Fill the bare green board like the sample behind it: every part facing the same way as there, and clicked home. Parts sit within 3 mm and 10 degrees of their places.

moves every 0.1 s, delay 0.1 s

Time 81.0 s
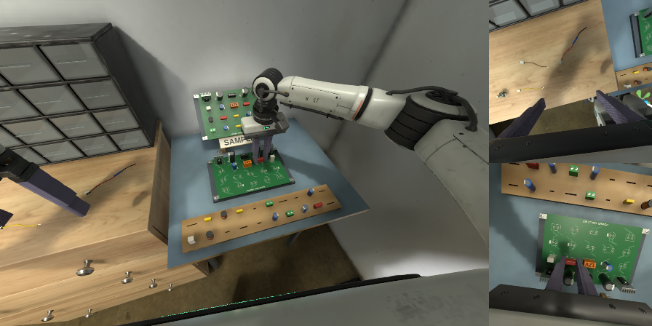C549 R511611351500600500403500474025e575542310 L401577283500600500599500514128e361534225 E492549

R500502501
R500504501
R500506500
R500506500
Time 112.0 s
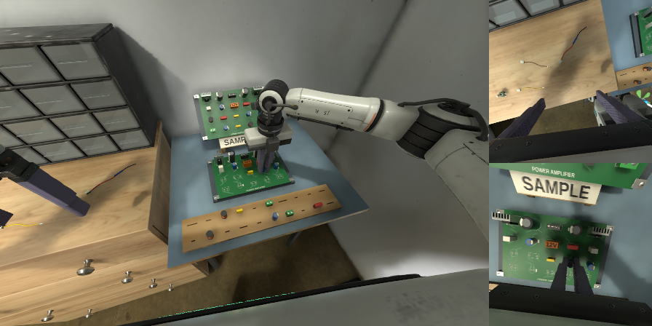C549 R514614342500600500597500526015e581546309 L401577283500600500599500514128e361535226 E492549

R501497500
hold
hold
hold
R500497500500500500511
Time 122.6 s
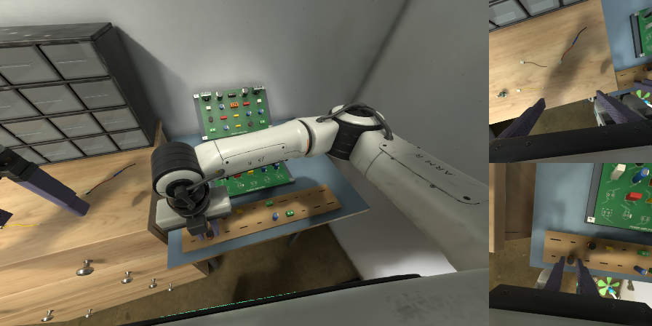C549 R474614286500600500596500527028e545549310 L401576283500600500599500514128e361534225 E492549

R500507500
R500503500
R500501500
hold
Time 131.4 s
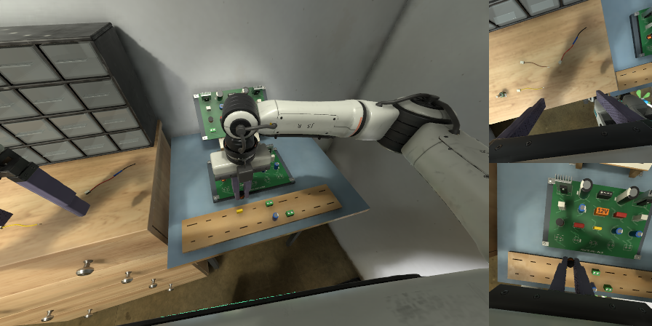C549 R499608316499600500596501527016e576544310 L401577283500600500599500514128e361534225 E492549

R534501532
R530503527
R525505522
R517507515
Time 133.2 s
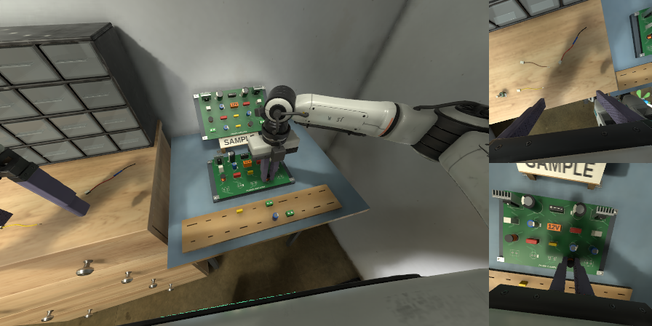C549 R516613332500600500596500527016e587546306 L401577283500600500599500514128e361534225 E492549

R500506500
R500511500
R500512500
hold
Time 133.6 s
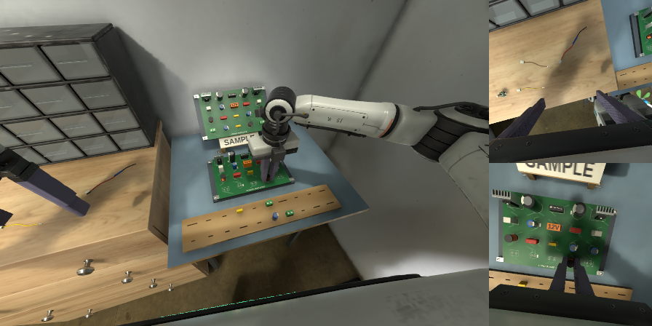C549 R516614333500600500596500527016e587546307 L401577283500600500599500514128e361535226 E492549

R499506500
R499502500
R499501500
hold
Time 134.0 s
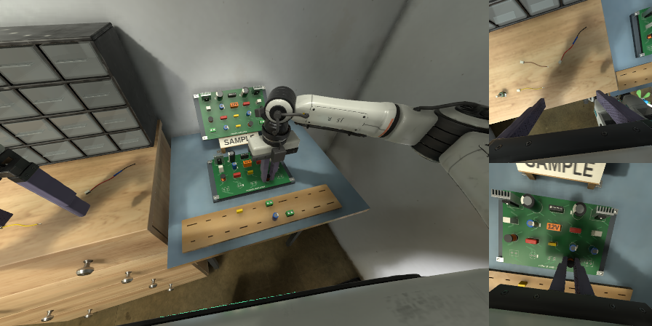C549 R516614332500600500596500527016e587546306 L401576283500600500599500514128e361534225 E492549

hold
hold
R499499500
R499497500
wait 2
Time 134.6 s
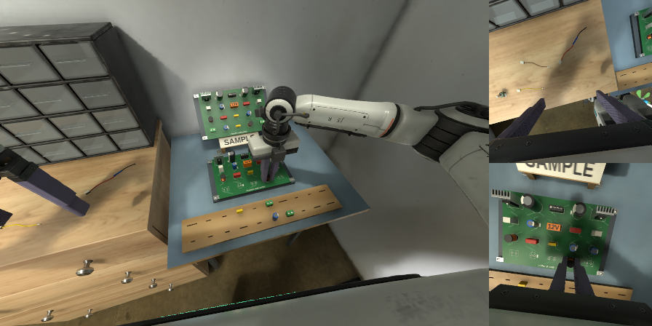C549 R516614332500600500596500527016e587546306 L401576283500600500599500514128e361534225 E492549

R499497500500500500511
hold
hold
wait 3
R501500500
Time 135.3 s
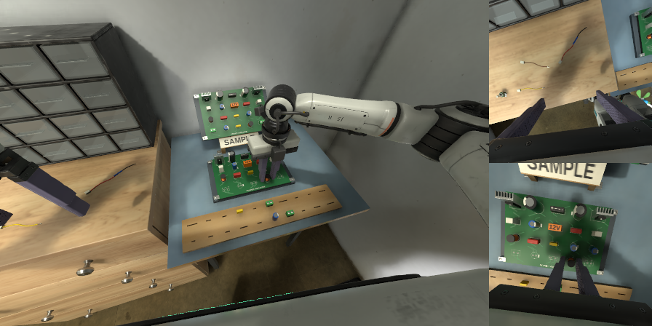C549 R516613332500600500596500527027e587545306 L401577283500600500599500514128e361534225 E492549

R501494500
R500488498
R500483490
R500481480500500500504
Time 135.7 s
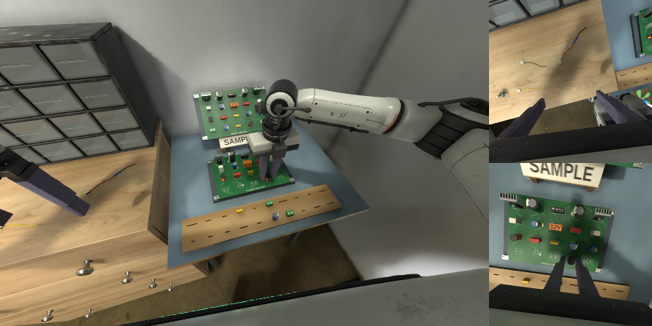C549 R516608330500600500596500526027e588543306 L401577283500600500599500514128e361534225 E492549

R500489467
R500500460e509498496
R500509463
R500513471
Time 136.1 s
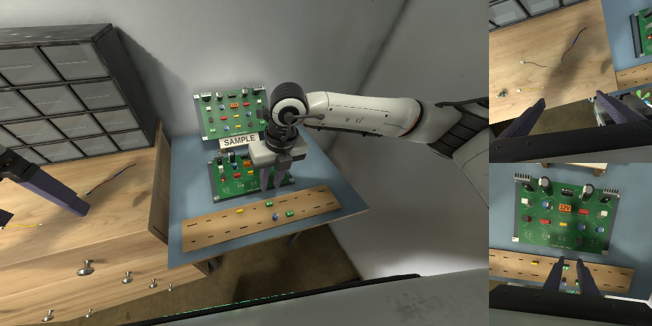C549 R516608315500600501596500527031e591544305 L401577283500600500599500514128e361535225 E492549

R500514482
R500510491
R500506496
hold
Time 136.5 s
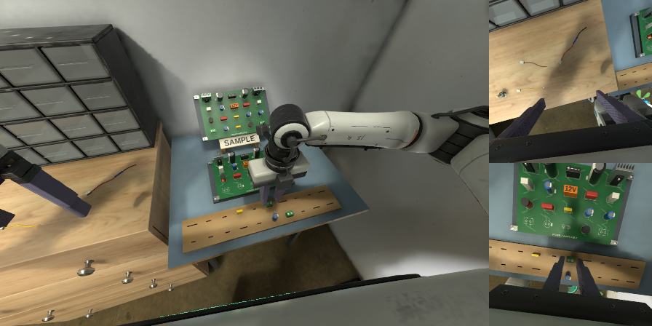C549 R516612310500600500596500527031e591546304 L401577283500600500599500514128e361535225 E492549

hold
hold
R500505501
R500510501
R500511500
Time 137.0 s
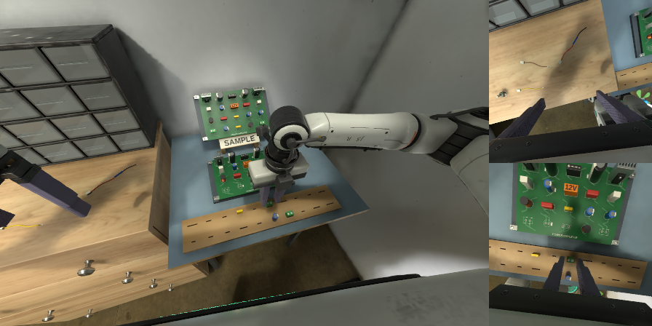C549 R516614310500600500596500527031e591547304 L401577283500600500599500514128e361535225 E492549

R500509500500500500469
R500506500
hold
hold
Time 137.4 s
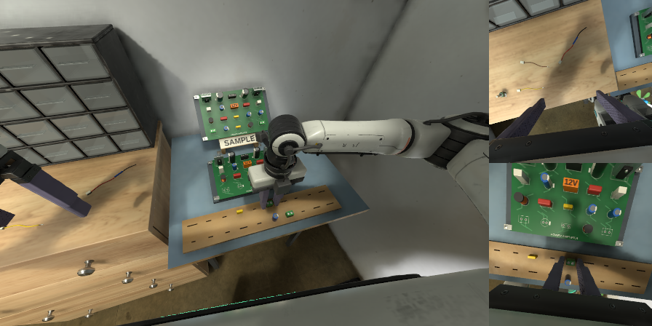C549 R516617310500600500596500527025e591549304 L401577283500600500599500514128e361535225 E492549

hold
hold
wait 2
R500494500
R498487501
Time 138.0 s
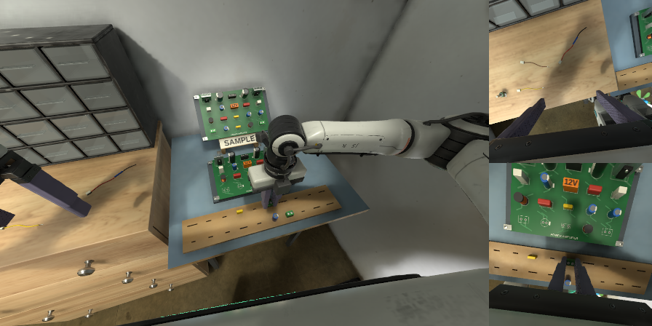C549 R516616310500600500596500527020e591548304 L401577283500600500599500514128e361535225 E492549

R489485504
R478487508
R466492513
R458496515
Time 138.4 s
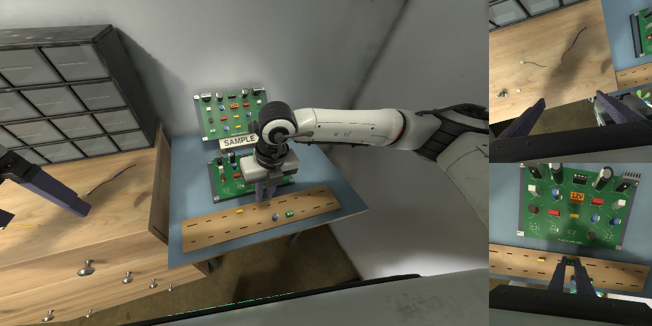C549 R507611313500600499596500527020e582546308 L401577283500600500599500514128e361535225 E492549

R455499516
R456501516
R461502515
R467503512
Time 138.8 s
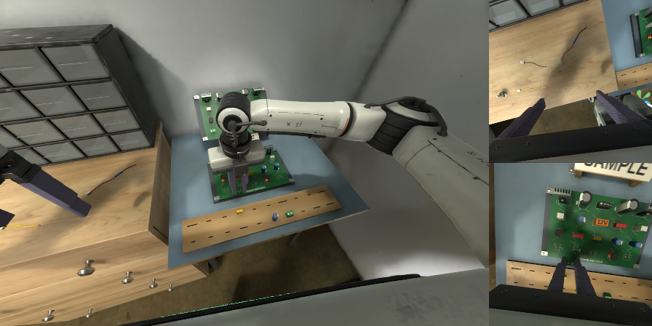C549 R489611320501600499596500527020e563546312 L401577283500600500599500514128e361535225 E492549

R477504508
R487504505
R494502503
hold
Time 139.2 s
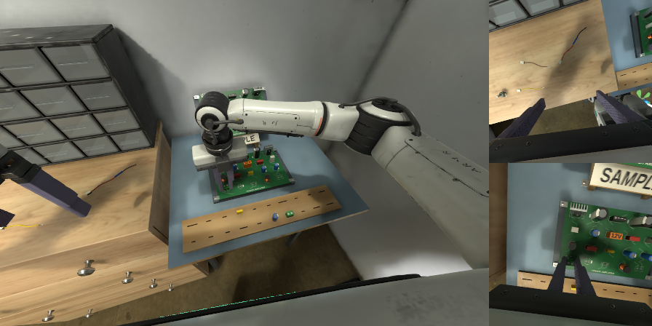C549 R482612322500600500596500527020e556546312 L401577283500600500599500514128e361535225 E492549

hold
hold
R501502500
R501504500
R500506500
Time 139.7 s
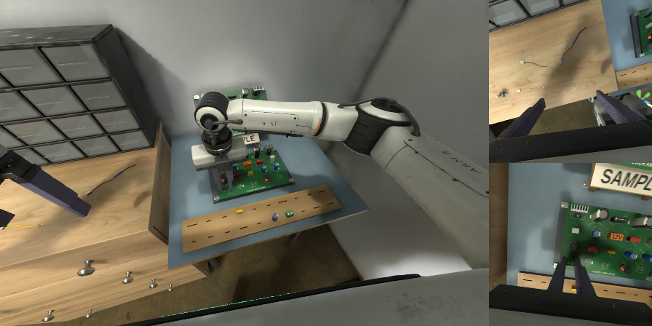C549 R482613322500600500596500527020e556547312 L401577283500600500599500514128e361535225 E492549

R500506500
hold
hold
hold
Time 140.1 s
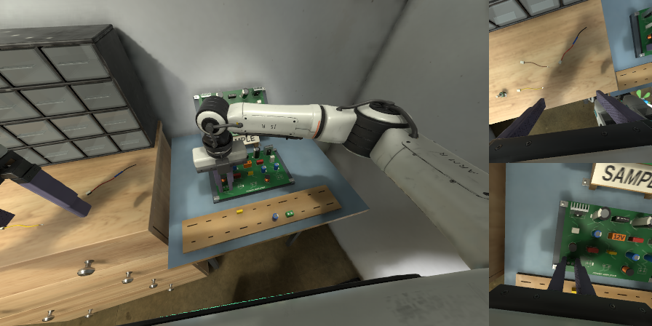C549 R482614323500600500596500527020e556547312 L401577283500600500599500514128e361535225 E492549

hold
R500507500
R500512499
R500513499
R500511500
R500505500
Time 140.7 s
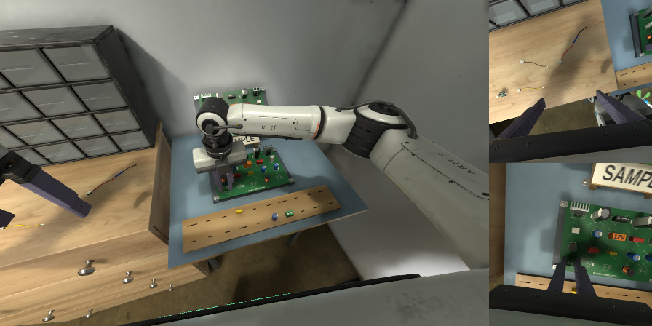C549 R482615323500600500596500527020e556548312 L401578283500600500599500514128e361535225 E492549

R500499500
R500498500
hold
hold
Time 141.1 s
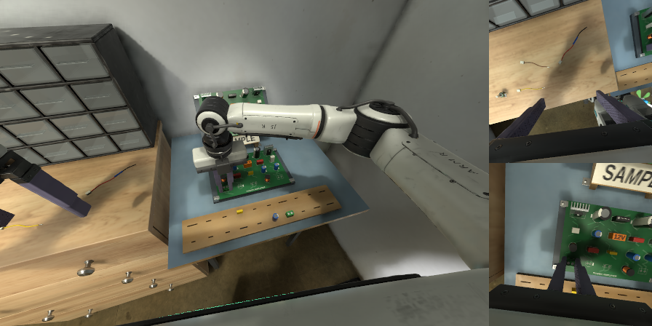C549 R482614322500600500596500527020e556548312 L401577283500600500599500514128e361535225 E492549

hold
R500498500500500500510
hold
hold
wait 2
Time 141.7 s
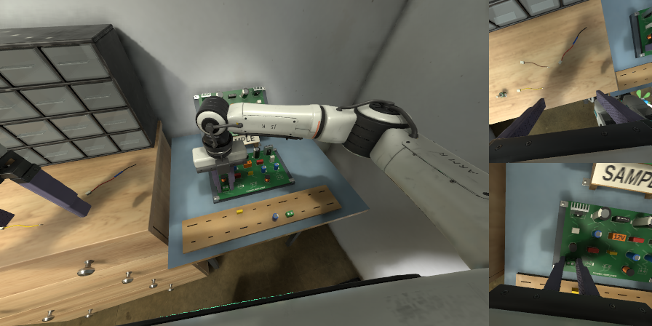C549 R482614323500600500596500527030e556547312 L401577283500600500599500514128e361535225 E492549

hold
R501499500
R501492499
R503486495
R511488483
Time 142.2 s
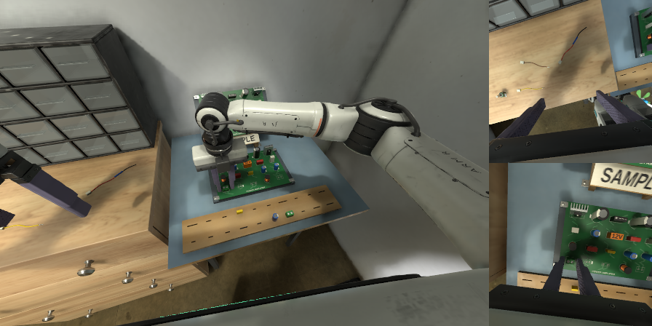C549 R482611322500600500596500527030e557546312 L401577283500600500599500514128e361535225 E492549

R519494470
R522501464
R521507466
R515509475
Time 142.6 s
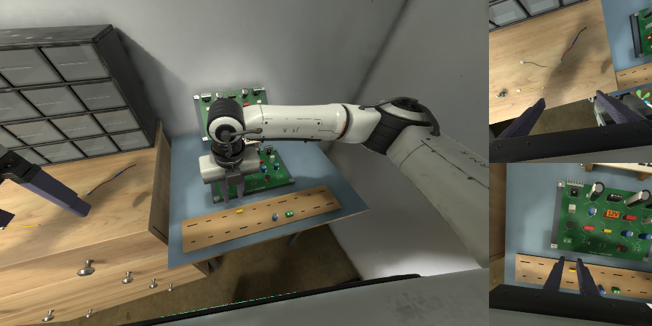C549 R491610308499600501596500527030e566547311 L401577283500600500599500514128e361535225 E492549

R509508485
R505505493
hold
hold
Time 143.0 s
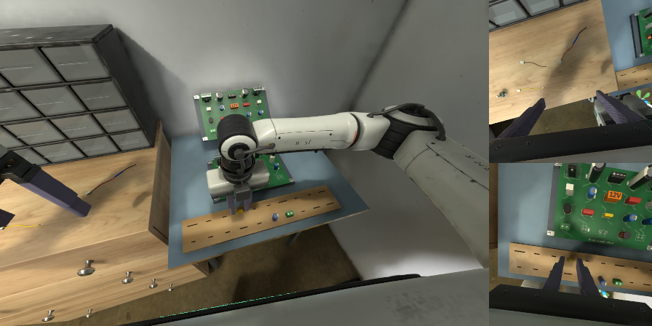C549 R494613304500600500596500527030e569548311 L401577283500600500599500514128e361535225 E492549

hold
R499505500
R499509499
R500510499
R500509500500500500470
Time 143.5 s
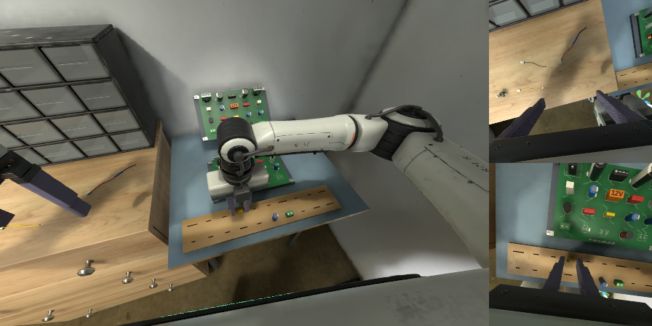C549 R493615303500600500596500527030e568550311 L401577283500600500599500514128e361535225 E492549

R500506501
R500503500
hold
hold
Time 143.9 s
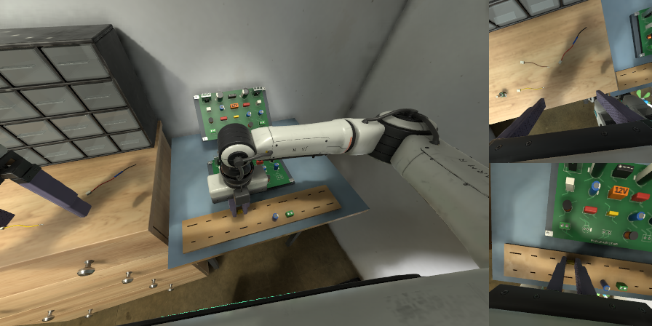C549 R493617304500600500596500527018e568551310 L401577283500600500599500514128e361535225 E492549

hold
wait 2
R500493500
R501487502
R505485512
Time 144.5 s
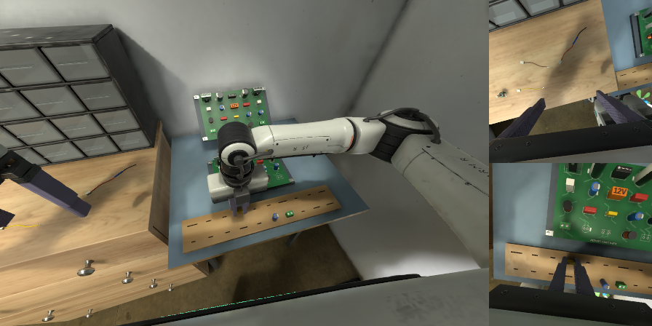C549 R494614304500600500596500527018e568549311 L401577283500600500599500514128e361535225 E492549

R510487523
R516492535
R519497541
R518501539
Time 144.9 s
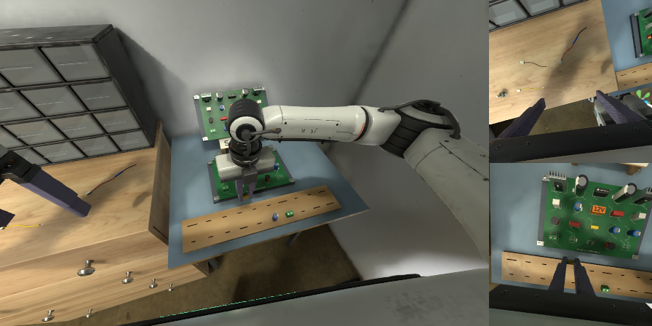C549 R500611318500600499596500527018e574546310 L401577283500600500599500514128e361535225 E492549

R515503533
R510504523
R506504514
R503503506
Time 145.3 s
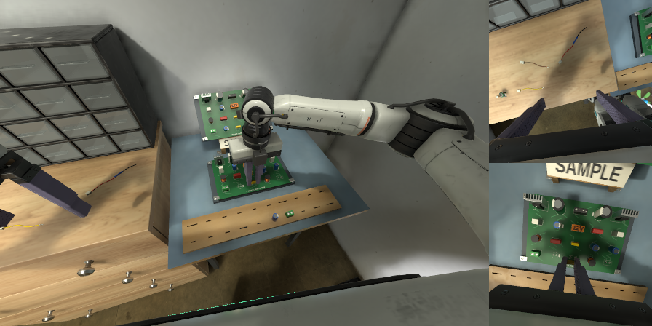C549 R505612328500600500596500527018e577546309 L401577283500600500599500514128e361535225 E492549

R501501502
hold
hold
R500502499
R500503499
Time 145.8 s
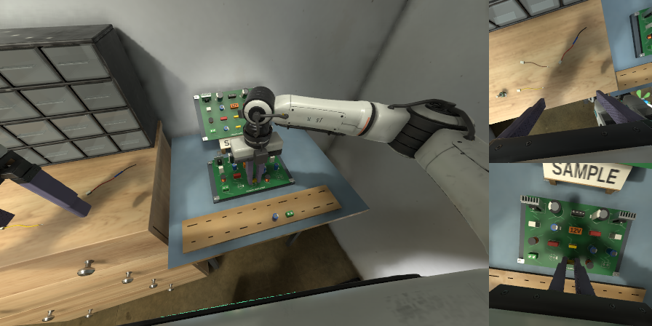C549 R505613329500600500596500527018e577546309 L401577283500600500599500514128e361535225 E492549

R501505500
R500506500
R500504500
hold
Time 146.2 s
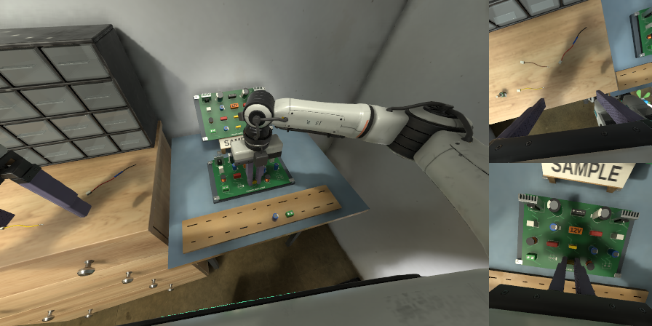C549 R505614329500600500596500527018e577547309 L401577283500600500599500514128e361535225 E492549

hold
R500507500
R500512500
R500513499
R501511499
R501507499
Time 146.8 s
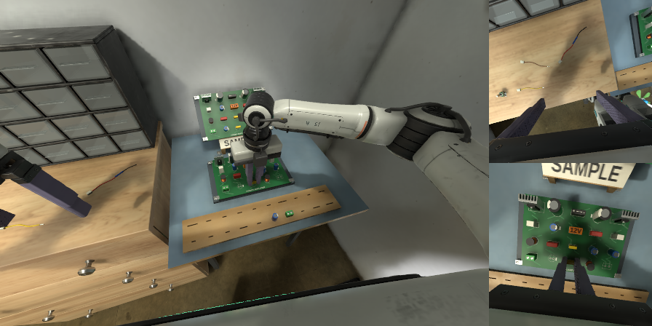C549 R505615329500600501596500527018e577548310 L401578283500600500599500514128e361535225 E492549

R501503499
R500502499
hold
hold
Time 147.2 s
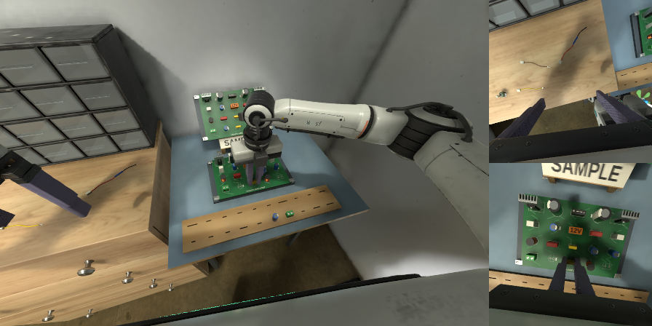C549 R505615329500600500596500527018e577548309 L401577283500600500599500514128e361535225 E492549

hold
R500500499
R500498499
R500497499
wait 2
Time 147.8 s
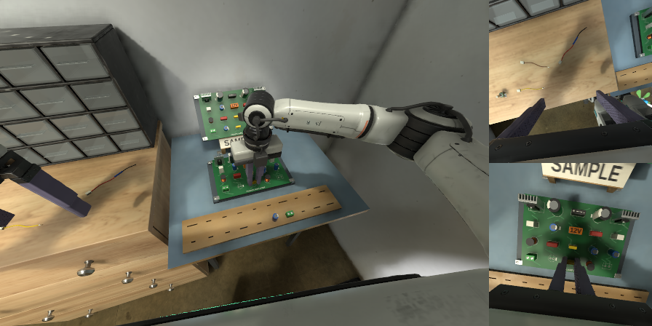C549 R505615329500600500596500527018e578547309 L401577283500600500599500514128e361535225 E492549

R500497499500500500510
hold
hold
hold
R501497500
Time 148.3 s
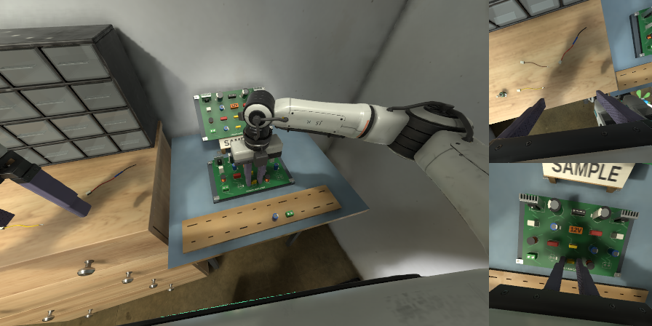C549 R505614329500600500596500527028e578547309 L401577283500600500599500514128e361535225 E492549

R501491498e501493501
R505488489e509491499
R512490474
R519494463
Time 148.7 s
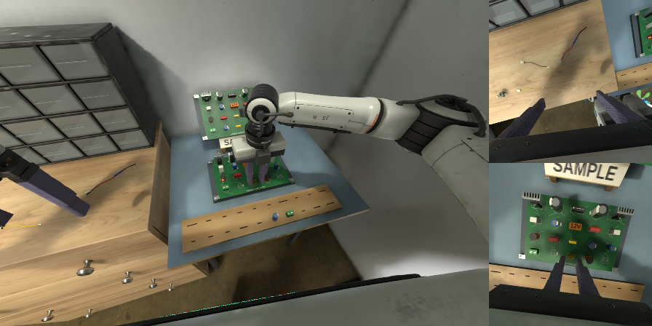C549 R508609323500600501596500527028e582544308 L401577283500600500599500514128e361534225 E492549

R521497456
R521499455
R519501460
R515503469
